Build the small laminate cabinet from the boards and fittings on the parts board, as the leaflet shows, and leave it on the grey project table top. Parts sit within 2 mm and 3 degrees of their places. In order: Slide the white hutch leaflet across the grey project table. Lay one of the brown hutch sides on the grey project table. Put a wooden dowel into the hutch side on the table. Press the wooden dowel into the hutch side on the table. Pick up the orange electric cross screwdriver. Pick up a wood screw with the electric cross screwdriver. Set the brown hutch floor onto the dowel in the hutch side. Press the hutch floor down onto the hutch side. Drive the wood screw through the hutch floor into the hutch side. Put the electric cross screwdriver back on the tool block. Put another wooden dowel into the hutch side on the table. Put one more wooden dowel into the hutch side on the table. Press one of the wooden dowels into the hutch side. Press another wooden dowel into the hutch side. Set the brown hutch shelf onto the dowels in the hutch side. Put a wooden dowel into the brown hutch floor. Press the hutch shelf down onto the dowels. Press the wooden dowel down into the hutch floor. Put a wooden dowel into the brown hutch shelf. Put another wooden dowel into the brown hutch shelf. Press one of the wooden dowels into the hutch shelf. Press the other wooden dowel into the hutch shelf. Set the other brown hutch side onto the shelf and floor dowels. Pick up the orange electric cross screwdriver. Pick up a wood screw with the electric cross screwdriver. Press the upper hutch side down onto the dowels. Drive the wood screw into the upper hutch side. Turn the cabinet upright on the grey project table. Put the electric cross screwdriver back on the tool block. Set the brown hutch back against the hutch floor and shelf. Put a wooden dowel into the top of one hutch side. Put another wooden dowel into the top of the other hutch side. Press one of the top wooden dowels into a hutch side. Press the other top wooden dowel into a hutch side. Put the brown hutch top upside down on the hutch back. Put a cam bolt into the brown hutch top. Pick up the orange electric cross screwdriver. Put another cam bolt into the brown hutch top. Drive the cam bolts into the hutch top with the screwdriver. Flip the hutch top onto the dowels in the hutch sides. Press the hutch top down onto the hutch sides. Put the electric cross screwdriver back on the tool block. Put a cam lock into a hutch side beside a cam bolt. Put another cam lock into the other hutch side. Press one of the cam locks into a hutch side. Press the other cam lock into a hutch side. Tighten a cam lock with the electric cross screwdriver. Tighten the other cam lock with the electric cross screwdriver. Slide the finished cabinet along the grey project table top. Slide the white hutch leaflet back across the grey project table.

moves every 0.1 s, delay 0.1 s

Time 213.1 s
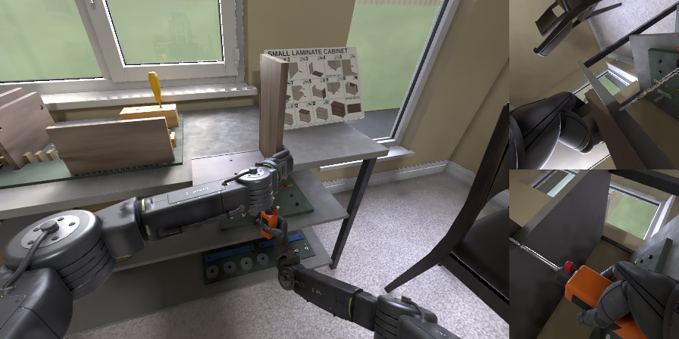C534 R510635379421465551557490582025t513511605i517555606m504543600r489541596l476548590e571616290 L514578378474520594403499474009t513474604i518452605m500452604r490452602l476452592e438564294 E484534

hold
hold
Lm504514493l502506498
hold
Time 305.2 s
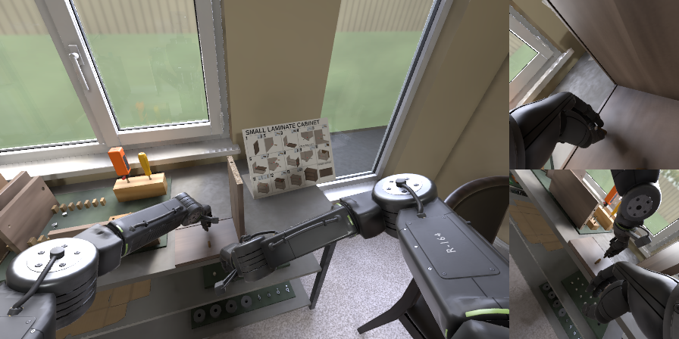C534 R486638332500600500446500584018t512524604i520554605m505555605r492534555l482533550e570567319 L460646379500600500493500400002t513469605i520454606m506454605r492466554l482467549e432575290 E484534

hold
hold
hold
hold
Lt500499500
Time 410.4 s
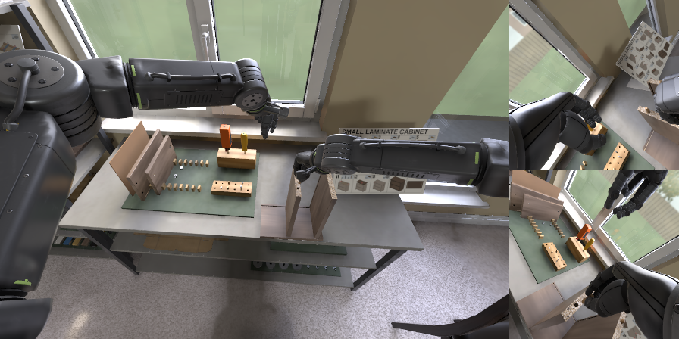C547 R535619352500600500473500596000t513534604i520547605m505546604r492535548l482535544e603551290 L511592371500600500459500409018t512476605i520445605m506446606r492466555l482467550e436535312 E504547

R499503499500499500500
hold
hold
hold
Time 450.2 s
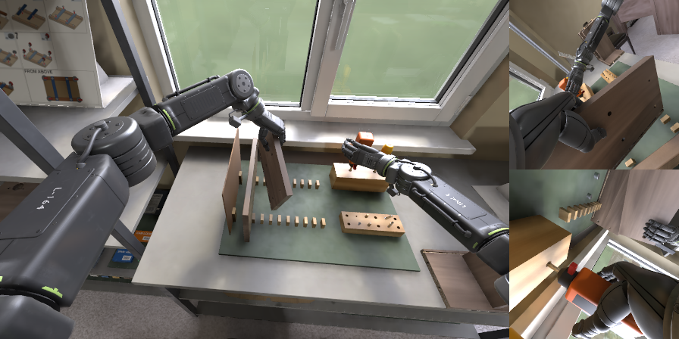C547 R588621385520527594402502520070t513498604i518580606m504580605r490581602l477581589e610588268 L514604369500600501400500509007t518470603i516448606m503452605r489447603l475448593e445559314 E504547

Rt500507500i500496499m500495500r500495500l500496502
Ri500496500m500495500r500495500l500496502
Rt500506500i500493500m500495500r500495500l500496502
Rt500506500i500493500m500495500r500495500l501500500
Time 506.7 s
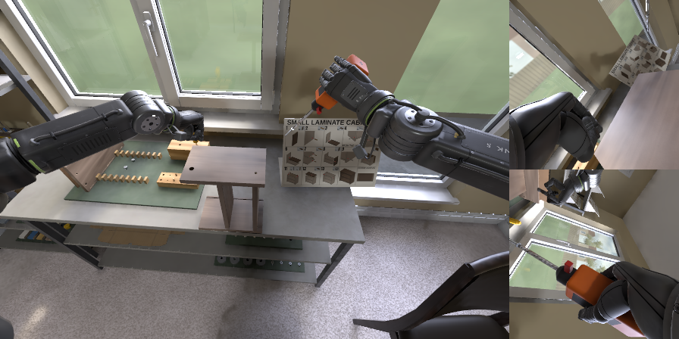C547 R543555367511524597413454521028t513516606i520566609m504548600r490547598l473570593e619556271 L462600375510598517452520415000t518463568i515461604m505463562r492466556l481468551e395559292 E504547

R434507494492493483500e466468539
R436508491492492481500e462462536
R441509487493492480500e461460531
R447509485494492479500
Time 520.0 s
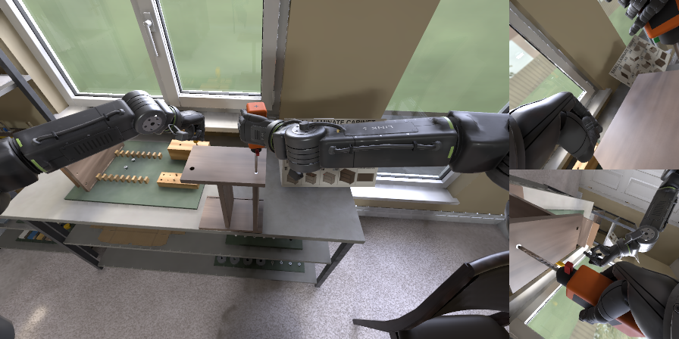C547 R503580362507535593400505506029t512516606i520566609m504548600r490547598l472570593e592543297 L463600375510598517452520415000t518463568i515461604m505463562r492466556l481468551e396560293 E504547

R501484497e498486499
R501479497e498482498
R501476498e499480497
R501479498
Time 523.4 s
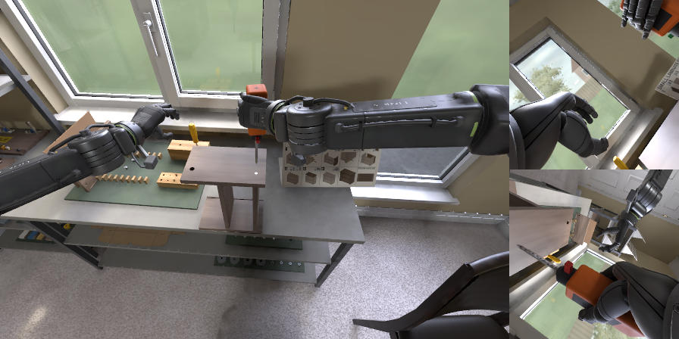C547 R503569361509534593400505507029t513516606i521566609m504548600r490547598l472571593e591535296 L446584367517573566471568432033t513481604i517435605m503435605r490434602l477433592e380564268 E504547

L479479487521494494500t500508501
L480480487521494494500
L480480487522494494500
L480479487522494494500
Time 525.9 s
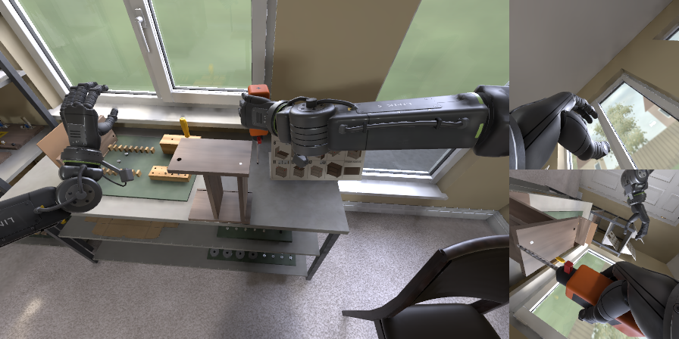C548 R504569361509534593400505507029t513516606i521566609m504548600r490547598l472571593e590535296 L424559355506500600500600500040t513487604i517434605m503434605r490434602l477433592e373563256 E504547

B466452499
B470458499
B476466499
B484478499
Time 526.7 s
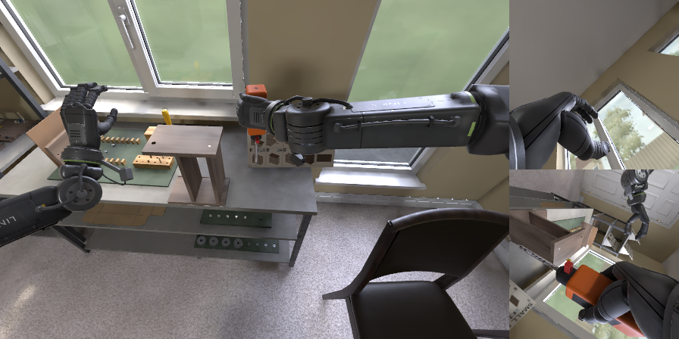C547 R503570362508535593400505507029t513516606i521566609m504548600r490547598l472571593e590535296 L422560357506501600500600499040t513487604i517434605m503434605r490434602l477433592e375564255 E504547

hold
hold
hold
hold
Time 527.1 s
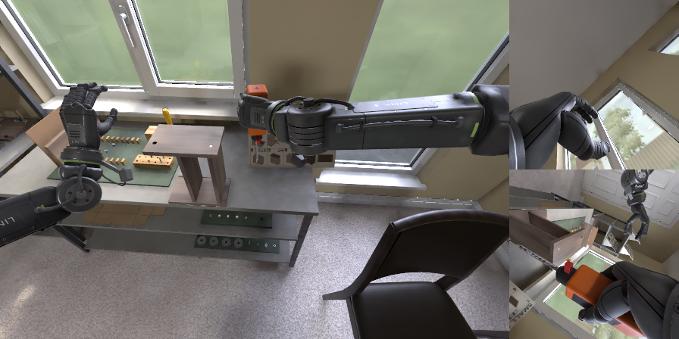C547 R503569361509534594400505507029t513516606i521566609m504548600r490547598l472571593e591535296 L423559356506500600500600500040t513487604i517434605m503434605r490434602l477433592e375564255 E504547

hold
hold
hold
hold
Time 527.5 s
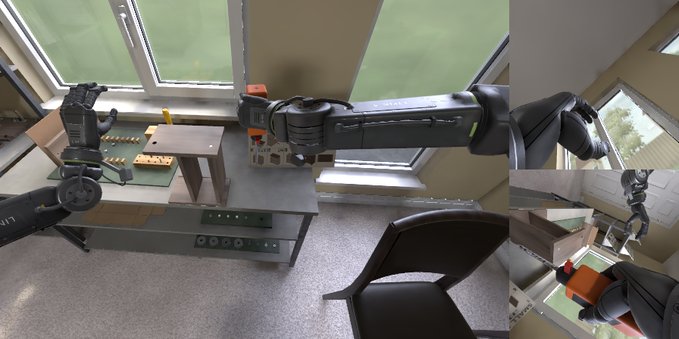C547 R503570361509535593400505507029t513516606i521566609m504548600r490547598l472571593e591535295 L423560356506501600500600499040t513487604i517434605m503434605r490434602l477433592e376564254 E504547

hold
hold
R501501499 L501501499
R500505499e499507500 L501506499e501508501
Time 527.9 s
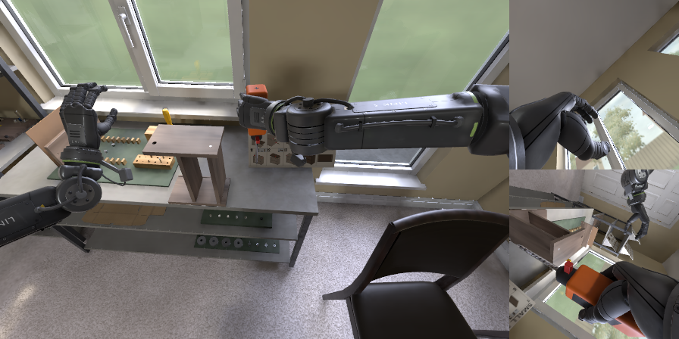C547 R503570361509534593400505507029t513516606i521566609m504548600r490547598l472571593e591535296 L422560356506500600500600500040t513487604i517434605m503434605r490434602l477433592e375564255 E504547

R501511498e499513500 L501511498e500514501
R501517498e499519500 L501517498e500521501
R501522498e500524500 L501523498e500526500
R501528498e499528501 L501528498e501530501
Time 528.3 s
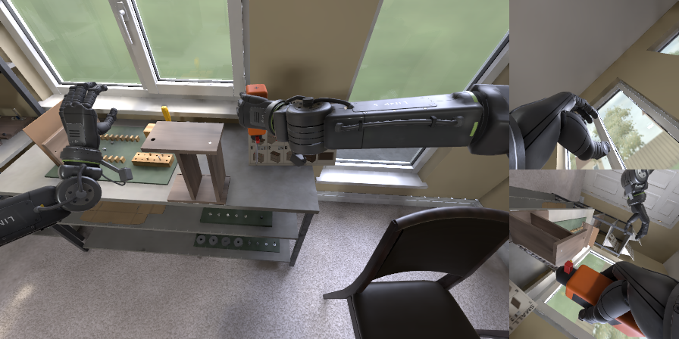C547 R503569361509534593400505507029t513516606i521566609m504548600r490547598l472571593e591534296 L422559356506500600500600500040t513487604i517434605m503434605r490434602l477433592e375562255 E504547

R501533498e500533502 L501534499e501533502
R501532498e500531501 L501531499e501532502
R501530498e500531501 L501531499e501532501
R501526498e499527500 L501526498e501529501
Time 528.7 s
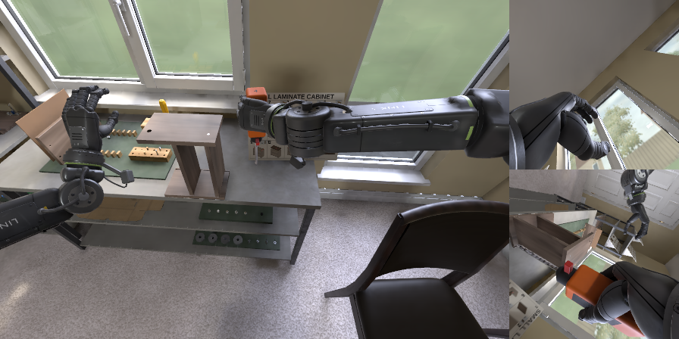C547 R503571361509534593400505507029t513516606i521566609m504548600r490547598l472571593e591535296 L423561356506500600500600500040t513487604i517434605m503434605r490434602l477433592e376563255 E504547

R501526498e499527500 L501526498e500529501
R501528498e499528500 L501528498e500530501
R501529499e500530500 L501529498e501531501
R501527499e500528500 L501527499e501530501
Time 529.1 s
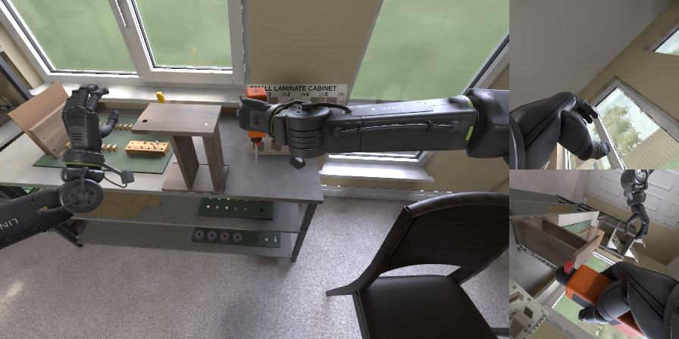C547 R503571361509534593400505507029t513516606i521566609m504548600r490547598l472571593e591535296 L422561356506500600500600500040t513487604i517434605m503434605r490434602l477433592e376563255 E504547

R501525499e500526500 L501525499e500528501
R502525498e500526500 L501525499e500529501
R501526498e500527500 L501526498e500529501
R501527498e500528500 L501527498e500530501
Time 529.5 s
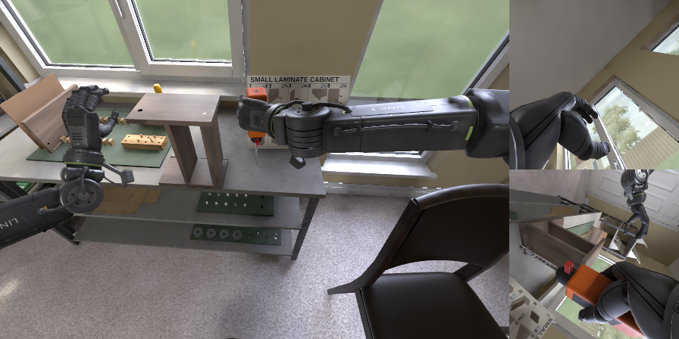C547 R503571361509534593400505507029t513516606i521566609m504548600r490547598l472571593e591535296 L422561356506500600500600500040t513487604i517434605m503434605r490434602l477433592e376563255 E504547

R501528499e499529500 L501529498e501531501
R501528499e500529500 L501528499e501531501
R501528498e500529500 L501528499e501531501
R501527498e500528500 L501527499e501530501
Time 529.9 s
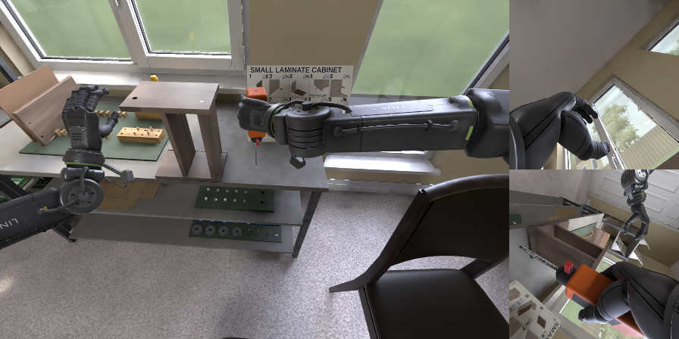C547 R503571362509534593400505507029t513516606i521566609m504548600r490547598l472571593e591535296 L422561356506500600500600499040t513487604i517434605m503434605r490434602l477433592e376563255 E504547

R501526498e500527500 L501526498e500529501
R501526499e499527500 L501526498e500529501
R501526499e499527500 L501526498e500529500
R501524498e499526500 L501524499e500529500
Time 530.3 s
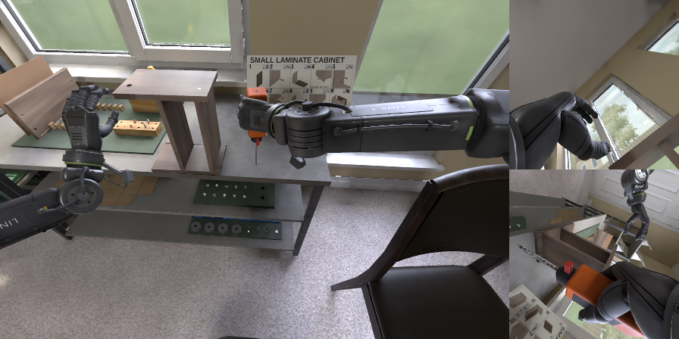C547 R503571362509534593400505507029t513516606i521566609m504548600r490547598l472571593e591535296 L422561356506500600500600500040t513487604i517434605m503434605r490434602l477433592e376563255 E504547

R501520498e500522499 L501520499e500526500
R501514498e500516499 L501514499e500520500
L501508498
hold
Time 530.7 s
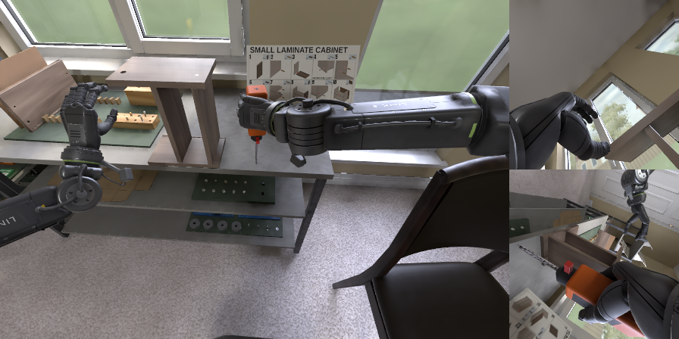C547 R503570361509534593400505507029t513516606i521566609m504548600r490547598l472571593e591534296 L422560356506501600500600499040t513487604i517434605m503434605r490434602l477433592e375563255 E504547

hold
hold
hold
E504497
E522482
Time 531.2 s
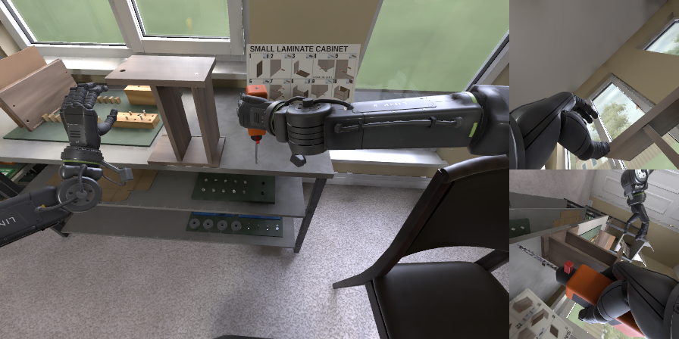C547 R503570361509534593400505507029t513516606i521566609m504548600r490547598l472571593e591535296 L423560356506500600500600499040t513487604i517434605m503434605r490434602l477433592e375564255 E504547

E548461
E569444
E570444
E550460
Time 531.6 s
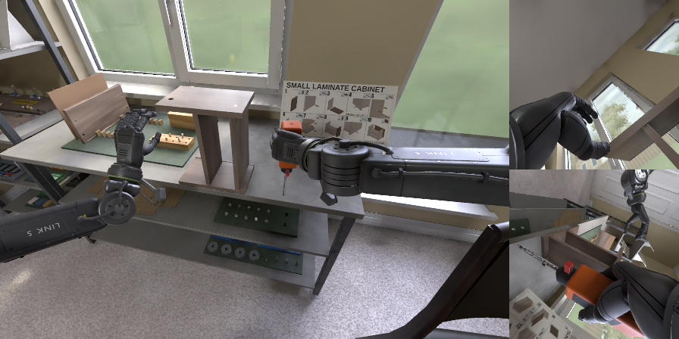C539 R528573357526534590404505526029t513516606i521566609m504548600r490547598l472571593e602538276 L448563367525501597500600499040t513487604i517434605m503434605r490434602l477433592e382567277 E515538

hold
hold
hold
hold
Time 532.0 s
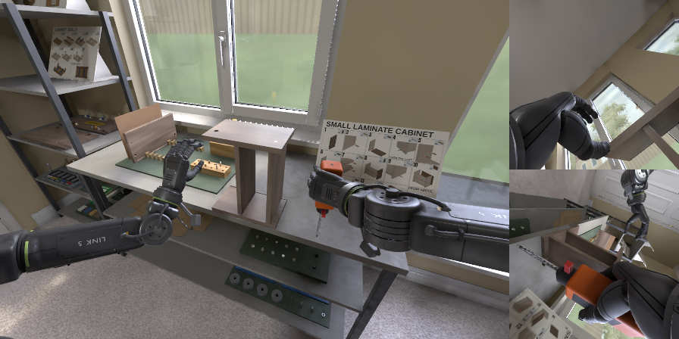C533 R545575352538534586408505539029t513516606i521566609m504548600r490547598l472571593e607540261 L467565372538501593500600499040t513487604i517434605m503434605r490434602l477433592e390570291 E522532

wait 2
L506499512
L511499524
L514499532
L514499530
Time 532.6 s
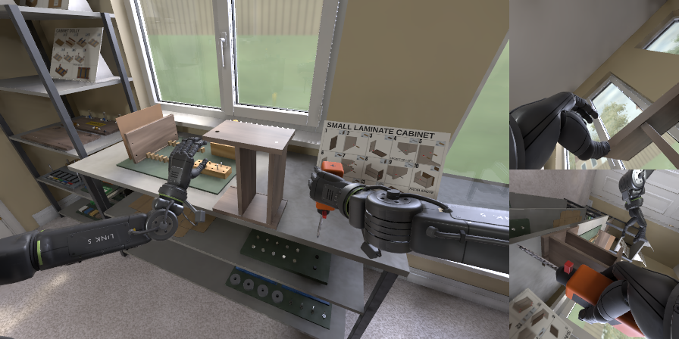C532 R545575352538534586408505539029t513516606i521566609m504548600r490547598l472571593e607540261 L469565377538500593500600500040t513487604i517434605m503434605r490434602l477433592e392573293 E523532

L511498523
L508498515
L504498508
L502499504501500500500
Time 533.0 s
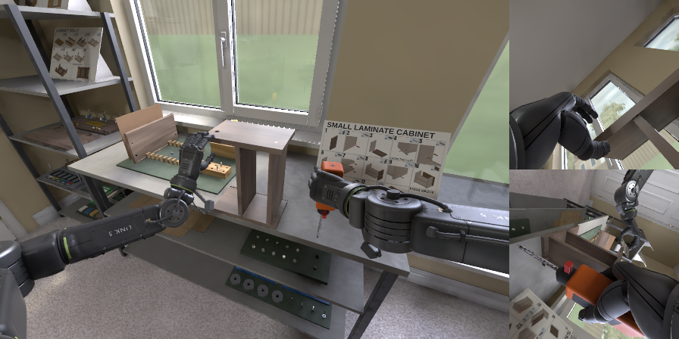C533 R545575351538534586408505539029t513516606i521566609m504548600r490547598l472571593e607540261 L472565385538500593500600500040t513487604i517434605m503434605r490434602l477433592e397580297 E523532

L501499501
hold
hold
hold
L505499509
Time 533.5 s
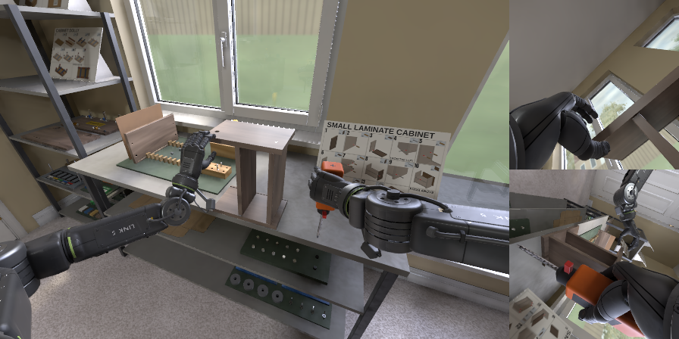C532 R545575351538534586408505539029t513516606i521566609m504548600r490547598l472571593e607540261 L473565386538500593500600500040t513487604i517434605m503434605r490434602l477433592e398581298 E523532

L509498519
L513498528
L514498531
L514498531
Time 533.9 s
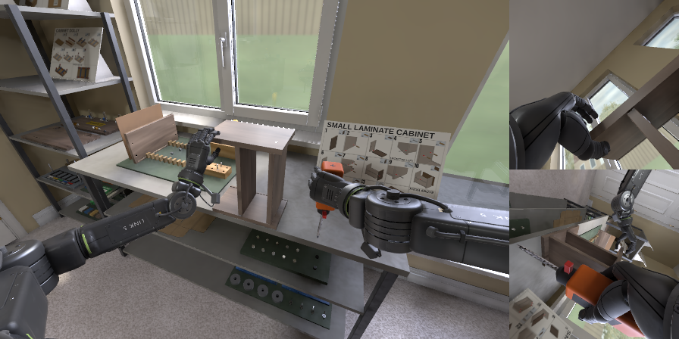C532 R545575351538535586408505539029t513516606i521566609m504548600r490547598l472571593e607540261 L475565393538499593500600501040t513487604i517434605m503434605r490434602l477433592e402584301 E523532

L513498529
L510499520
hold
hold
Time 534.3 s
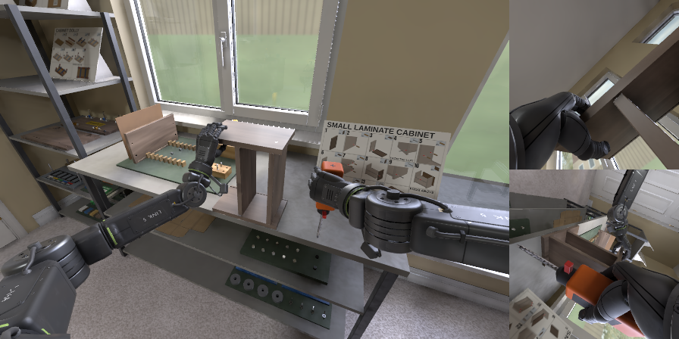C533 R545575351538535586408505539029t513516606i521566609m504548600r490547598l472571593e607540261 L479565402538499593500600501040t513487604i517434605m503434605r490434602l477433592e410588307 E523532

L500498499
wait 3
Lt500497500i500503500m500502500r500503500l500502500
Lt500495500i500505500m500505500r500505500l500505500
Li500505500r500505500
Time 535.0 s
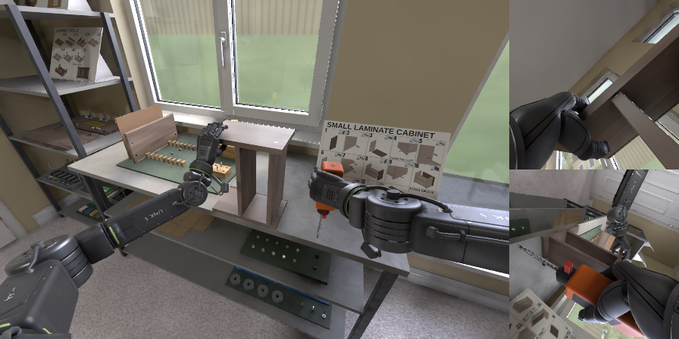C533 R545575351538534586408505539029t513516606i521566609m504548600r490547598l472571593e607540261 L479565402538500593500600500039t513486604i517435605m503435605r490435602l477433592e411588307 E523532

Lt500496500i500505500m500505500r500505500l500505500
Lt500497500i500505500m500504500r500505500l500505500
Lt500497500i500505500m500504500r500505500l500505500
Lt500497500i500505500m500504500r500505500l500505500
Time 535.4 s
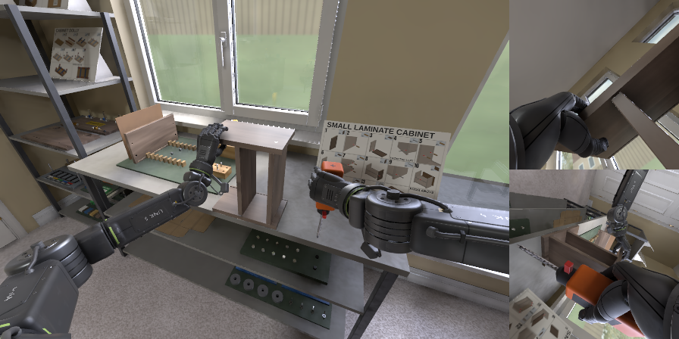C533 R545575351538534586408505539029t513516606i521566609m504548600r490547598l472571593e607540261 L479565402538500593500600500027t513481604i517441605m503441605r490442602l476440592e411588307 E523532

Lt500497500i500505500m500504500r500505500l501505500
Lt500496500i500505500m500504500r500505500l501506500
Lt500496500i500505500m500505500r500505500l500506500
Lt499496500i500501500m500505500r500505500l500505500
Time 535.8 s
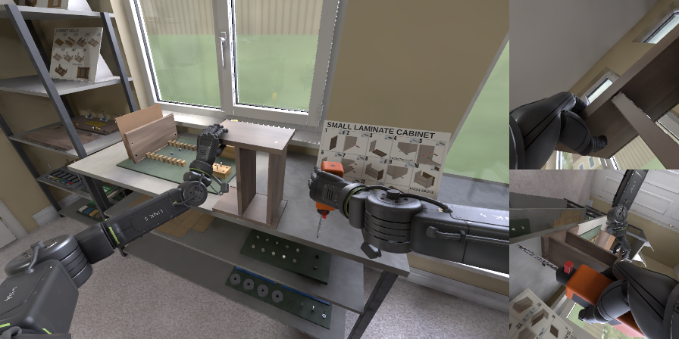C533 R545575351538534586408505539029t513516606i521566609m504548600r490547598l472571593e607540261 L479565402538500593500600500018t513478604i517447606m503446605r490448602l477446592e411588307 E523532

Lt499496500m500505500r500500499l500501500
Lt499500500i500502499m500501500r500501499l500501500
Lt502480493i500513496m500505498r500504499l500502499
Lt506463479i499523490m501511494r501505498l501504499
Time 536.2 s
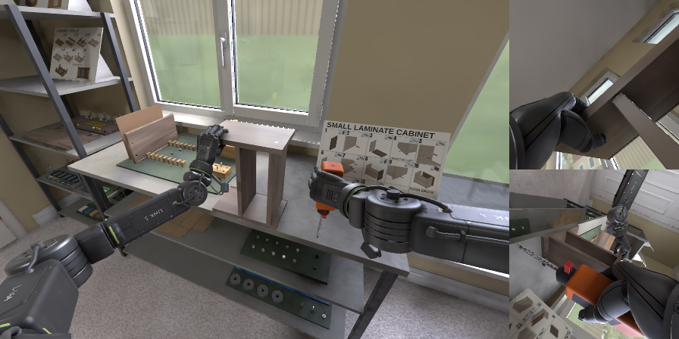C532 R545575351538534586408505539029t513516606i521566609m504548600r490547598l472571593e607540261 L479565402538500593500600501013t512475604i517449605m503449606r489449602l477449592e411588307 E523532

Lt509454465i498529483m501516491r501508497l501505499
Lt508455466i498529483
Lt508455466i498530483m500517492
Lm500517491l500505499
Lr501505498l500506498
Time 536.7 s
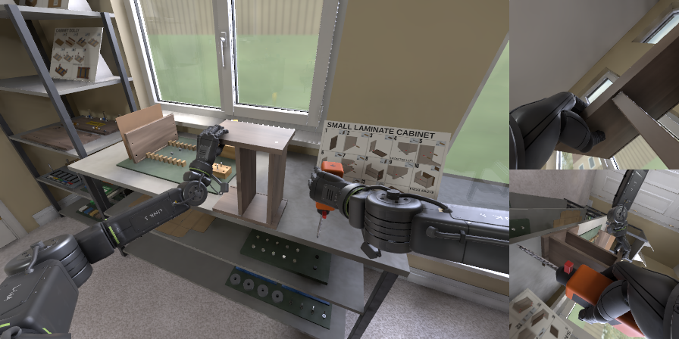C532 R545575351538534586408505539029t513516606i521566609m504548600r490547598l472571593e607540261 L479565402538500593500600501009t513472604i518450605m505450605r489453601l477450592e411588307 E523532

hold
hold
L504497497500500501500
L508495495501499502500e502497504
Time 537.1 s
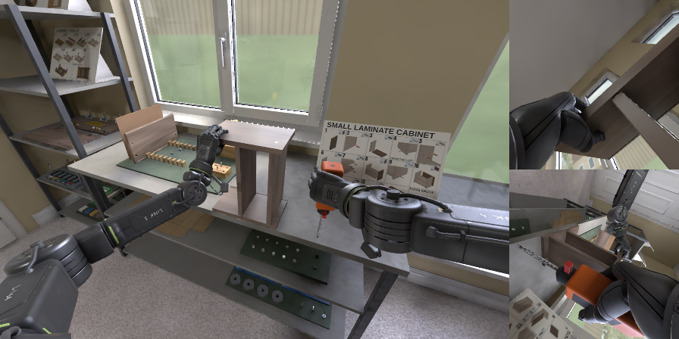C532 R545575351538534586408505539029t513516606i521566609m504548600r490547598l472571593e607540261 L479565402538500593499600501009t513472604i518451605m500450605r489453601l476450592e411588307 E523532

L515491493502500504500e504497505
L521486490503500506500
L528483488504500509500
L534481485505500511500
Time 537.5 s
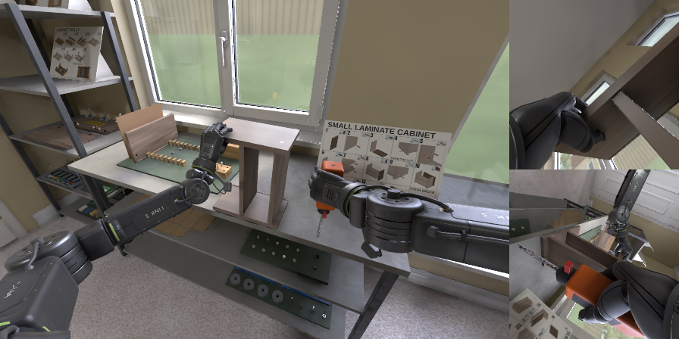C533 R545575351538534586408505539029t513516606i521566609m504548600r490547598l472571593e608540261 L484562401538500593493600503009t513472604i518451605m500451605r489454601l476451592e412587308 E523532

L540480483506500513500
L546479481506500514500
L552480478507500516500
L557482476507500518500t507454465m504517491r501503499l501504499e522496516
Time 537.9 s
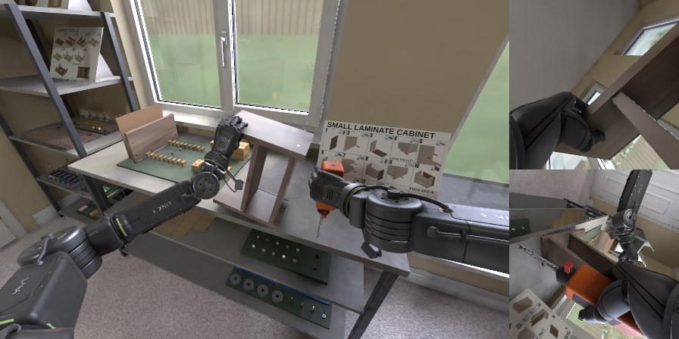C532 R545575351538534586408505539029t513516606i521566609m504548600r490547598l472571593e608540261 L496556396537500593478597509009t513472604i518451605m500451605r489453601l476451592e415586311 E523532

L560485475508501519500e524493517
L561488474508501519500e526491518
L562493474508501519500i498530482m500516491r501504499l500505499e528492517
L562496474508500520500e530488518
